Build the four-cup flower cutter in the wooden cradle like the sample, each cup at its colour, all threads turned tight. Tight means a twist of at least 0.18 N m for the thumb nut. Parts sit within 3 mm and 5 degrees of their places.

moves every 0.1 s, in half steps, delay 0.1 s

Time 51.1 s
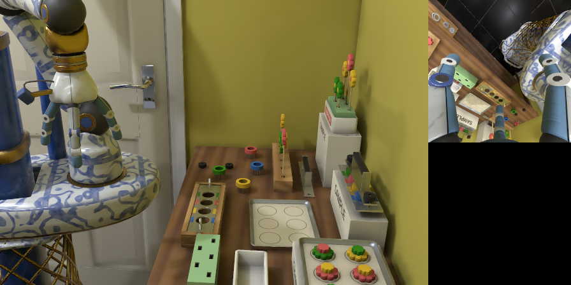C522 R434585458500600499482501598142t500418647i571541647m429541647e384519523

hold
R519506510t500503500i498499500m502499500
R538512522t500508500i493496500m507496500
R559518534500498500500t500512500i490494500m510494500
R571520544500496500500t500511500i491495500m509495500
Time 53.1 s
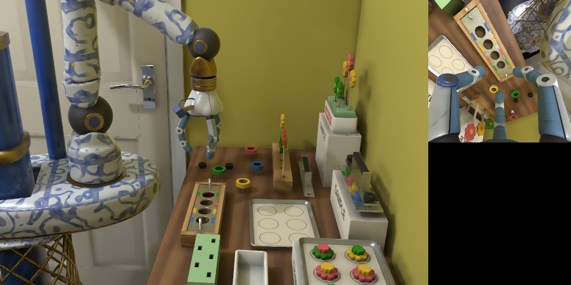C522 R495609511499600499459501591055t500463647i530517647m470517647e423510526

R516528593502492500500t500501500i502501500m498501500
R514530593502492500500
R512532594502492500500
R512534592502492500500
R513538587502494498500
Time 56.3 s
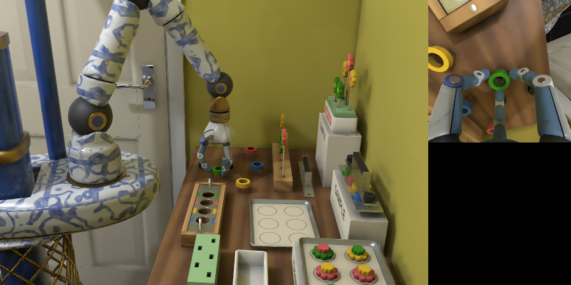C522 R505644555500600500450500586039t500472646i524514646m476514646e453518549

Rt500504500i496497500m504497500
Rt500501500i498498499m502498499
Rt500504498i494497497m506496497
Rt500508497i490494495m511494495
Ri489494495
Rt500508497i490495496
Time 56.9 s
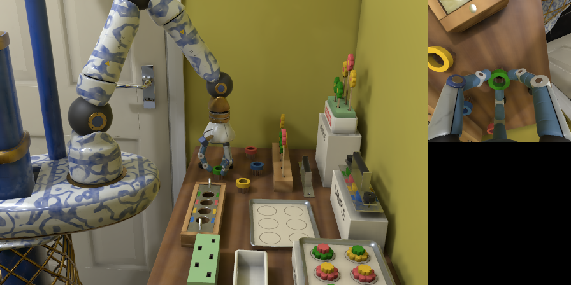C522 R505644555500600500450500586033t500474646i521512646m479512646e453518549

hold
hold
R500480500
R500458498
R500436492
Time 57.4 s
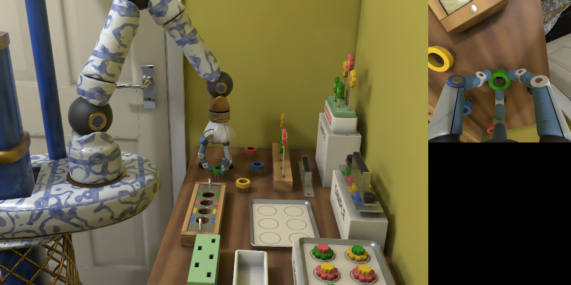C522 R505643555500600500450500586033t500475646i521512646m479512646e452518548

R498422482
R494422452
R487432423
R484458401
R482482389
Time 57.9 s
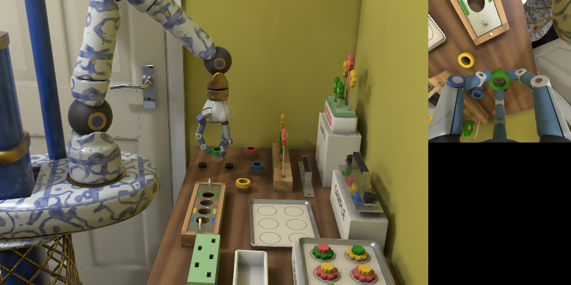C522 R503624545500600500450500587033t500475646i521512646m479512646e438512538

R483502393
R483514403
R488526425
R490534447
R496536472
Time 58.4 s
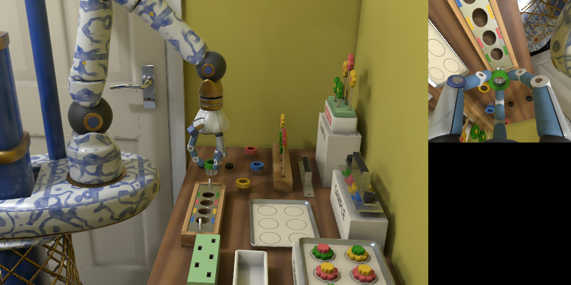C522 R499623521500600500450500587033t500475646i521512646m479512646e435511532

R500532490
R500520498
hold
hold
R500500500
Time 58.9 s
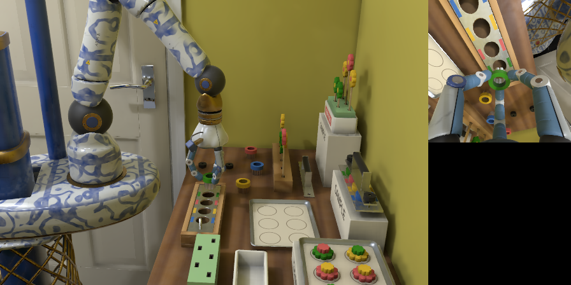C522 R498631516500600500450500587033t500475646i521512646m479512646e441513533

R500502498
R494508493
R491512488
R494508491
hold
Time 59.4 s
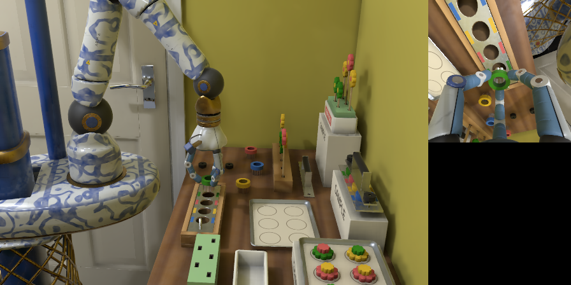C522 R497632515500600500450500586033t500475646i521512646m479512646e441513533

R500500500
hold
Ri490496496m510493495
R500504500
R500506500
R500508500500498500500e508502508
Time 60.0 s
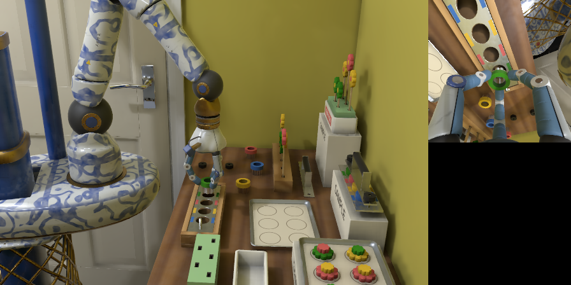C522 R496633514500600500450500587033t500475646i521512646m479512646e442513533

R498508500500496500500
R500510500
R500510498
R500512498
R500510500
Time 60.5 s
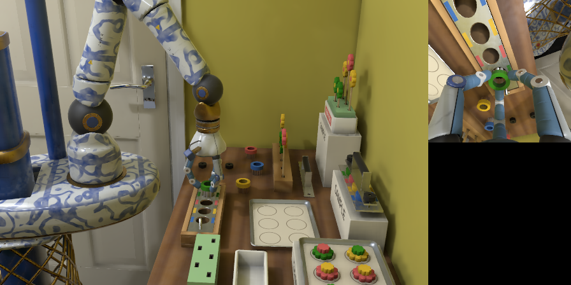C522 R496636514500600500448500586033t500475646i520512646m479512646e444514534

R500504500500512500500
R500500500500500500500
hold
hold
Rm511495495
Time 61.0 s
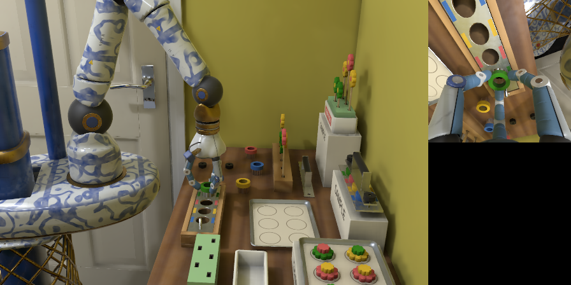C522 R496637514500600500448500586034t500475646i521513646m478512646e445514534

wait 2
Rt500505498i494497498m507496497
Rt500501500i499499500m502499500
Rt500499500i501500500m499500500
Rt500498500i501501500m499501500
R500500500t500498500i502501500m498501500
Rt500498500
Ri501501500
Ri502501500m499501500
R500496500t500499500i502501500m499501500
R500488500i502501500m499501500
R500482500t500503500i497498500m503498500
R502482500t500504500m504498500
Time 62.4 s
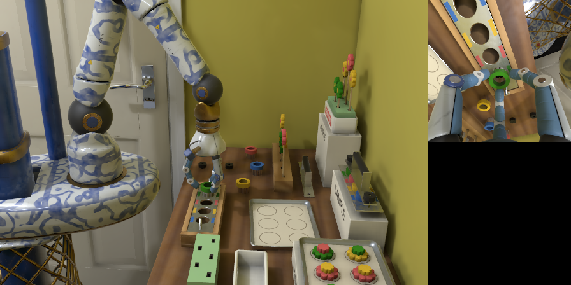C522 R496635514500600500448500586041t500471646i525515646m475514646e444513534

R502486502t500504500
Rt500504500i496498500m504498500
R500498500i498499500m502499500
Rt500512495i485491493m515491493
Rt500502500i498499500m502499500
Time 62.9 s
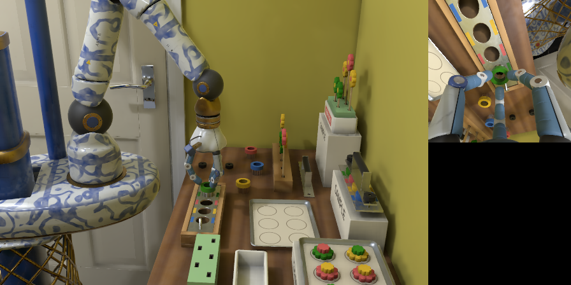C522 R497633514500600500448500586029t500477646i520512646m480511646e442513534

Rt500502501i498499501m502499501
Rt500499503i503501504
Rt500504499i494496498m506497498
Rt500519490i476486485m524486485
Rt500500501i501500500m500500501
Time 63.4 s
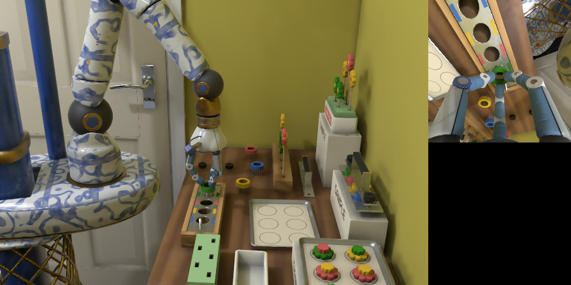C522 R496633514500600500448500586015t500484646i513507645m487508645e442513534

Rt500496503i507504504
Rm491506505
hold
Rt500499500
hold
R500504500
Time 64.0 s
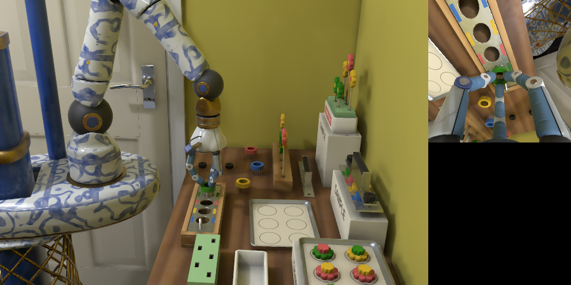C522 R496633514500600500448500586018t500483647i515508647m485508646e442513534

R500508500
R500510500
R500514500
R500516500
R500518500
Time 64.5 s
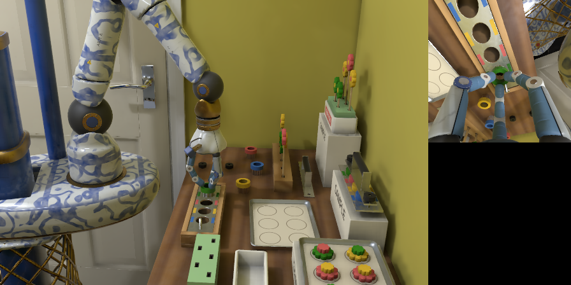C522 R497634514500600500448500586018t500483646i515508646m485508646e443513534

R500518500
R500518500
R498518500t500499501
R500518500i501501501m499501501
R500516502502500500500
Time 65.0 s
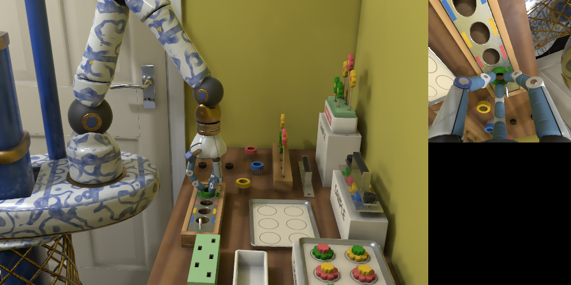C522 R496637514500600499448500586018t500483646i514508646m485509646e446514534

Rt500498501
Ri502501501
hold
R500514502m499500502
R500498502t500497502
R500476502t500495502i504502502m497501502
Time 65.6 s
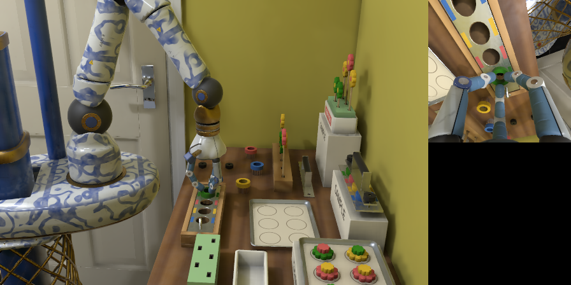C522 R496637514500600500448500586018t500483646i515509646m485508646e446514534

R508446519500500500500t500490501i507504501m491505501
R518426545t500488499i510506499m489507499
R531436577t500487499i512507499m487507499
R545456603m491505499
R553476619
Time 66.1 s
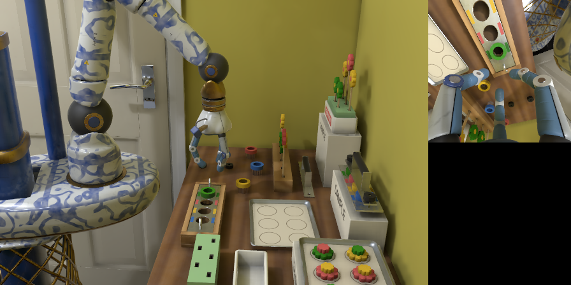C522 R502624526500600500448500586046t500468647i526515647m474515647e437512534

R554490625i502501500
R552496624
R552500626e546522560
R554502625
R554502625
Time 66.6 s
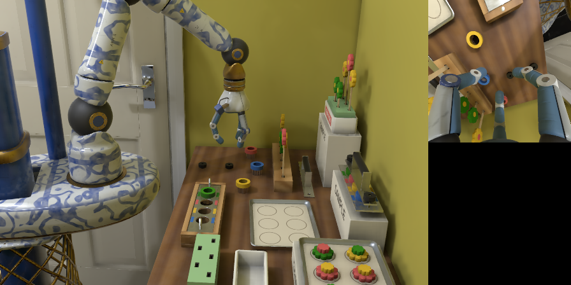C522 R515621555500600500448500586053t500465647i530517647m470517647e446515546

R551508618
R550514614
R542526597
R533538577
R520542545
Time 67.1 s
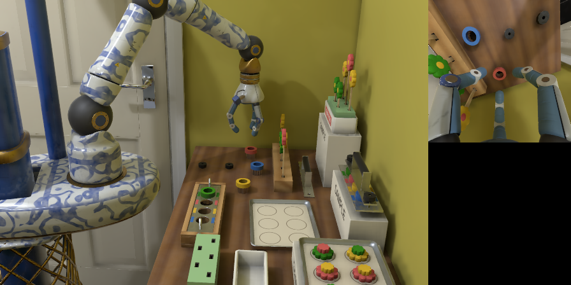C522 R529625588500600500448500586053t500465647i530517647m470517647e459526561

R510542518
R503528503
R502512500500500500500
hold
hold
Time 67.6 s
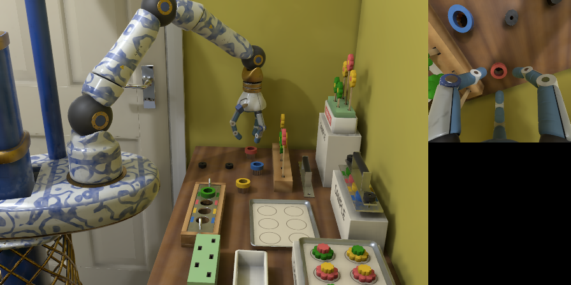C522 R531633592500600500448500586053t500465647i530517647m470517647e464531566

hold
hold
R502516502
R505532505e510516516
R505540505
R500538502
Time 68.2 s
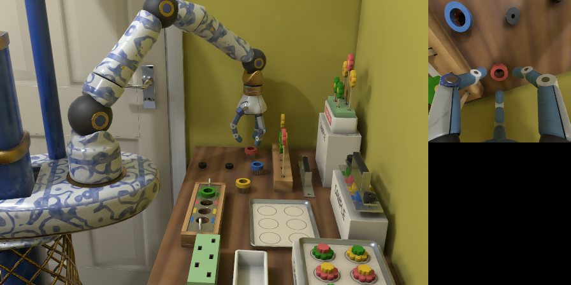C522 R531636592500600500448500586053t500465647i530517647m470517647e465533568

R500532498
R500524500
R500514500
R500504500
hold
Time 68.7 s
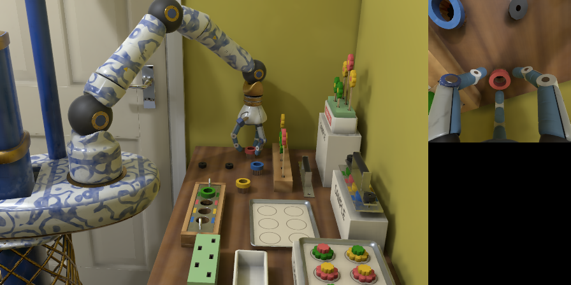C522 R532644592500600500448500585053t500465647i530517647m470517647e468536569

hold
Rt500505500i496497500m505498500
hold
Rt500505500i496497500m505498500
Rt500505500i496498500m504497500
Rt500505500i496498500m504497500
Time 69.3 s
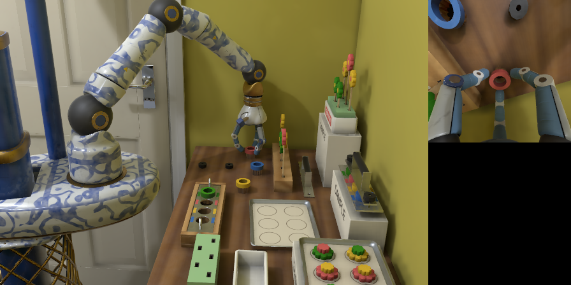C522 R532644592500600500448500586043t500471647i526515647m475515647e468536569

Rt500505500i496498500m504497500
Rt500505500i496498500m505497500
Rt500501500i496498500m501500500
Rt500503498i496498498m504498498
Rt500506497i492496496m508495496
Rt500508497i491495496m511494495
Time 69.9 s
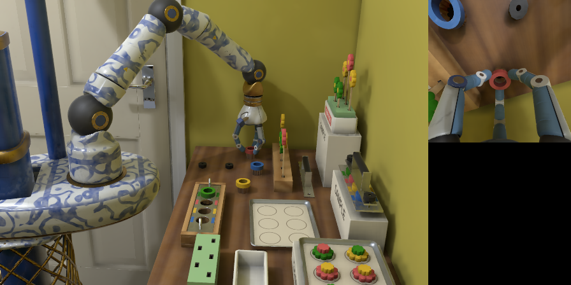C522 R532644592500600500448500586034t500475647i522513647m478513647e468536569

Rt500506498i493496497m508495497
hold
hold
R500476500
R497450497
R492426481
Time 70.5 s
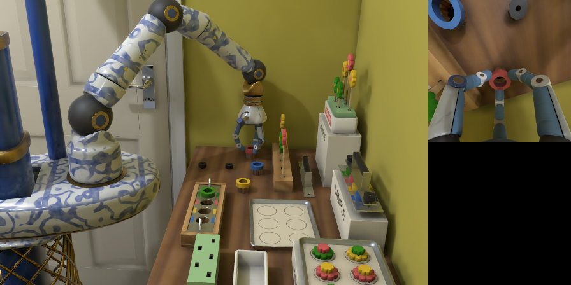C522 R532642592500600500448500586033t500476646i522512646m478513646e467535569

R486416462
R472424428
R461442398t500507498i491496497m510494496
R453466381t500508497i490495496m511493495e445452438
R451484378e451462443
